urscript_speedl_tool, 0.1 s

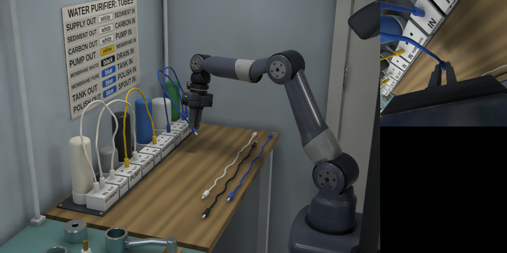R 11 621 1741, -14 98 -17, 77 21 61, 14. Base. Camera 1526, 0 34 94, 100 0 0

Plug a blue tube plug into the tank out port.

speedl(in_tool([0.228, 0.183, -0.039, 0.04, 0.99, -0.79]), a=5)
rq_move(254)
set_base([0.000, 0.000, 0.00])
